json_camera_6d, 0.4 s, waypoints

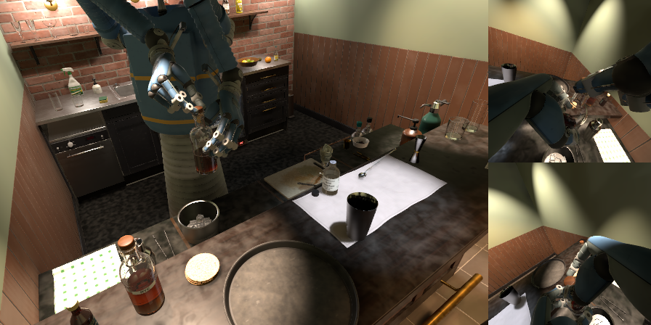R -158 -181 952, 70 71 12, -39 51 -77, 12, tips 23 46 197, 29 99 199, 11 70 103, -18 67 92. L -143 -67 1024, -59 81 -1, -57 -41 71, 69, tips 25 -27 198, 36 -122 200, 7 -124 199, -22 -115 193. Camera 1778, -6 -84 -54
{"right": {"position": [-0.158, -0.181, 0.952], "rotation": [0.605, -0.489, -0.629, -0.385, 0.511, -0.768], "gripper": 0.012, "thumb": [0.023, 0.046, 0.197], "index": [0.029, 0.099, 0.199], "middle": [0.011, 0.070, 0.103], "ring": [-0.018, 0.067, 0.092]}, "left": {"position": [-0.143, -0.067, 1.024], "rotation": [-0.575, -0.424, -0.699, -0.568, -0.408, 0.715], "gripper": 0.069, "thumb": [0.025, -0.027, 0.198], "index": [0.036, -0.122, 0.200], "middle": [0.007, -0.124, 0.199], "ring": [-0.022, -0.115, 0.193]}}

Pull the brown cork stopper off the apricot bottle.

{"right": {"position": [-0.159, -0.193, 0.946], "rotation": [0.606, -0.481, -0.633, -0.390, 0.514, -0.764], "gripper": 0.000, "thumb": [0.035, 0.088, 0.181], "index": [0.036, 0.059, 0.182], "middle": [0.011, 0.071, 0.101], "ring": [-0.018, 0.068, 0.090]}, "left": {"position": [-0.142, -0.070, 1.022], "rotation": [-0.570, -0.424, -0.704, -0.573, -0.408, 0.711], "gripper": 0.055, "thumb": [0.031, -0.074, 0.186], "index": [0.036, -0.094, 0.194], "middle": [0.007, -0.107, 0.195], "ring": [-0.022, -0.112, 0.193]}}
